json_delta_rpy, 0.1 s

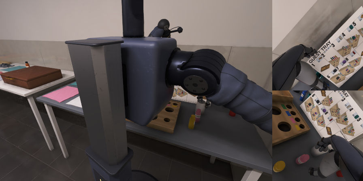R 425 -207 140, 0 0 -100, 77 63 0, 56, tips 15 11 125, 24 82 125, 6 82 125, -10 40 66, -21 39 60. L 602 100 353, 0 0 -100, -100 0 0, 96, tips 15 12 123, 21 -106 124, 4 -106 125, -13 -107 122, -28 -104 102. Base. Camera -320 -293 534, 71 55 -43, 61 -80 -2

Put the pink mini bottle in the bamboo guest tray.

{"right": {"position": {"x": -0.5, "y": 2.3, "z": -12.0}, "rotation": {"roll": -0.1, "pitch": 0.1, "yaw": 0.4}}}
